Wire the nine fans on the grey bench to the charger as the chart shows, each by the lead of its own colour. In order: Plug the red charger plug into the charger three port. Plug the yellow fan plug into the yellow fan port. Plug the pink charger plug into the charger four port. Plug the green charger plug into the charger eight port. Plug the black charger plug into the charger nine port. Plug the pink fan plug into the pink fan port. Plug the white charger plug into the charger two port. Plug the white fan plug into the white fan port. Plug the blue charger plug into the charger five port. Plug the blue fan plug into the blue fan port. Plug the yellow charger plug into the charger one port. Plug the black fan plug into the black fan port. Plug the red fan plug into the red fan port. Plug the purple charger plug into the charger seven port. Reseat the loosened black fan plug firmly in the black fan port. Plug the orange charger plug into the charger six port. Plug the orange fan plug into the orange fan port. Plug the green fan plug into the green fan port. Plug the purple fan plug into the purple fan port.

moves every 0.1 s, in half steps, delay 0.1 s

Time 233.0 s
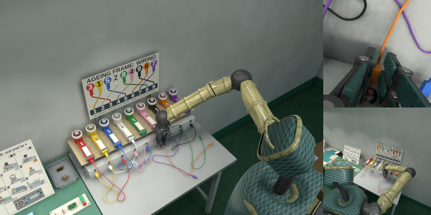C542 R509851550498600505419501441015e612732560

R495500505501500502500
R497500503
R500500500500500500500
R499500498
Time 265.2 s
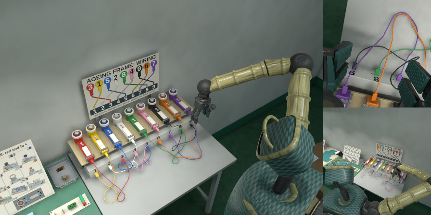C542 R566803561500600501419500441080e677698550

R499500498
hold
hold
hold
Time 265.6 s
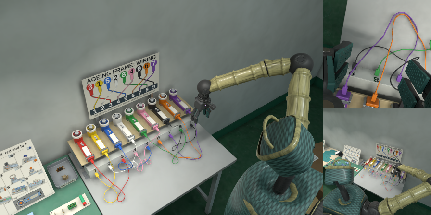C542 R566804560500600500419500441080e676698550

hold
hold
hold
hold
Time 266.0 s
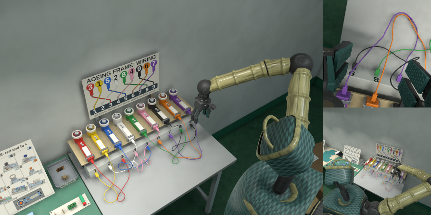C542 R566804561500600500419500441080e676698550

hold
hold
hold
hold
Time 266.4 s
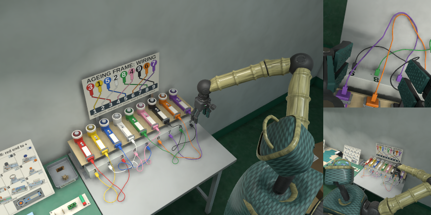C542 R566804561500600500419500441080e676698550

done
